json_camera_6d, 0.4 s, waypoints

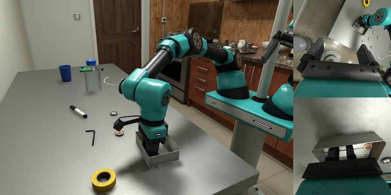R 10 166 613, -6 93 37, -35 -37 86, 21. L 333 -76 453, -54 84 11, -68 -51 53, 94. Camera 407, 1 -92 -39
{"right": {"position": [0.010, 0.166, 0.613], "rotation": [-0.935, 0.075, -0.346, -0.349, -0.367, 0.862], "gripper": 0.021}, "left": {"position": [0.333, -0.076, 0.453], "rotation": [-0.494, -0.211, -0.844, -0.682, -0.508, 0.526], "gripper": 0.094}}

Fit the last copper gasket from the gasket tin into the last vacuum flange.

{"right": {"position": [0.011, 0.139, 0.601], "rotation": [-0.936, 0.075, -0.344, -0.347, -0.369, 0.862], "gripper": 0.019}, "left": {"position": [0.333, -0.076, 0.453], "rotation": [-0.494, -0.211, -0.844, -0.682, -0.508, 0.526], "gripper": 0.094}}
